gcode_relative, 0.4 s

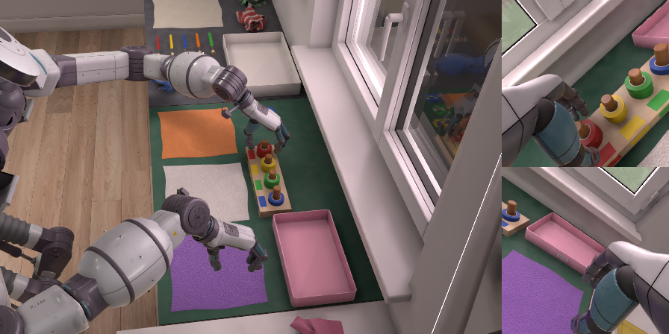R 731 -312 131, 0 0 -100, 99 11 0, 62, tips 21 17 153, 30 99 154, 6 99 155. L 848 200 64, 2 2 -100, -99 15 -1, 62, tips 22 -17 153, 30 -99 155, 5 -99 155. Base. Camera 675 -1175 1287, 7 72 -69, 100 -6 4

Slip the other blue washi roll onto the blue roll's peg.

T2 G91 G1 X0.0 Y0.0 Z10.0 A0.0 B0.0 C0.0 S61.9
T2 M100 (middle) 1.0 0.2 0.0
